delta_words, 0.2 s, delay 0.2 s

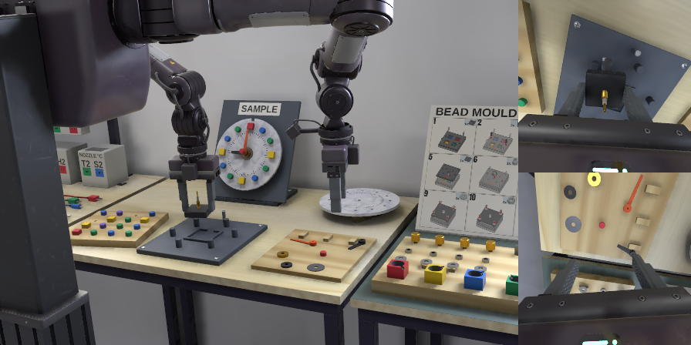R 132 436 1298, 0 100 0, 22 0 98, 80. L -180 498 1500, 0 100 0, 97 0 -23, 55. Base. Camera 571, -2 27 96, 100 7 0

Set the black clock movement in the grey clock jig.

R right 0 L right 11 down 15 near 44 cw 14 close 10 B500500500
